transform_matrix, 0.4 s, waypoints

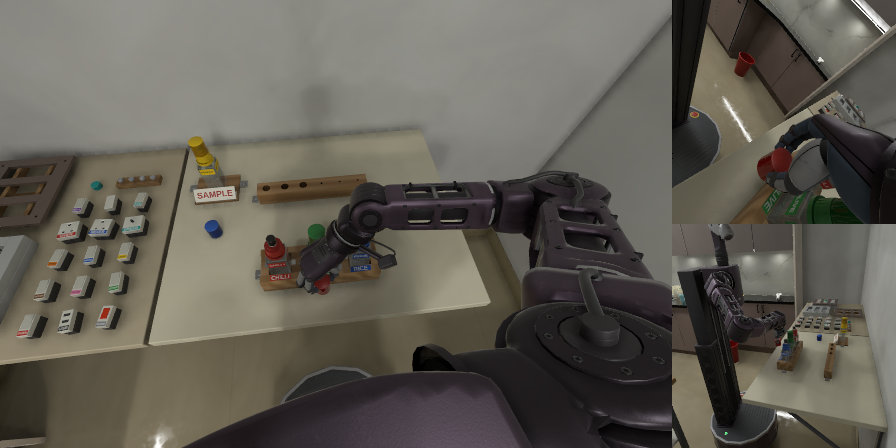R 326 -65 110, 0 0 -100, -14 99 0, 26, tips 13 19 105, 21 57 105, 6 59 105, -8 33 51, -18 33 45. Base. Head -19 58. Camera 116 -25 657, 51 -17 -84, -32 -95 0
matrix: -0.990 -0.139 0.005 0.326 -0.139 0.990 0.000 -0.065 -0.005 0.000 -1.000 0.110; gripper: 0.026; thumb: 0.013 0.019 0.105; index: 0.021 0.057 0.105; middle: 0.006 0.059 0.105; ring: -0.008 0.033 0.051; little: -0.018 0.033 0.045
base: 0.000 0.000 0.000
head: -0.325 1.004

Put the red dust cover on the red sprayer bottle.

matrix: -0.949 -0.317 0.006 0.369 -0.317 0.949 0.003 -0.033 -0.006 0.001 -1.000 0.189; gripper: 0.011; thumb: 0.015 0.045 0.096; index: 0.018 0.043 0.100; middle: 0.005 0.046 0.100; ring: -0.008 0.034 0.048; little: -0.018 0.034 0.044
head: -0.323 1.005
